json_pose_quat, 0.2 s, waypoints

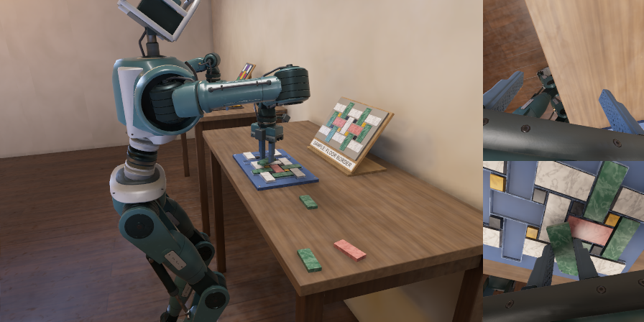R 379 -50 54, 0 0 -100, 50 -87 0, 29. L 293 411 152, 0 0 -100, 86 -50 0, 110. Base. Camera -15 -1125 485, 25 90 -36, 96 -28 -3
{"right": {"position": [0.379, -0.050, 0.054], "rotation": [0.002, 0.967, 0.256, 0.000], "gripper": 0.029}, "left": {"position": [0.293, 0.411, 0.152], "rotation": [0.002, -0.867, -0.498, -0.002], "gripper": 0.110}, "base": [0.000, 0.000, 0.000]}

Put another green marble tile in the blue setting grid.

{"right": {"position": [0.389, -0.002, 0.054], "rotation": [0.002, 0.985, 0.171, 0.000], "gripper": 0.001}, "left": {"position": [0.293, 0.411, 0.151]}}
